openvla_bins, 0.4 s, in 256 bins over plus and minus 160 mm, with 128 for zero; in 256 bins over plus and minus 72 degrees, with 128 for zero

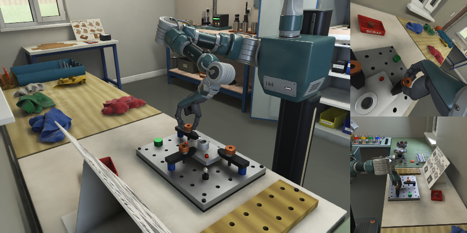R 48 32 946, 3 91 40, -91 -14 39, 24, tips 15 27 124, 24 66 125, 6 67 125, -10 43 56, -22 42 51. Base. Camera 484, -4 -91 -41

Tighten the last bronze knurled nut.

128 127 128 129 164 144 23 128 124 130 128 128 128 128 129 128 128 128 128 128 128 128 128 128 128
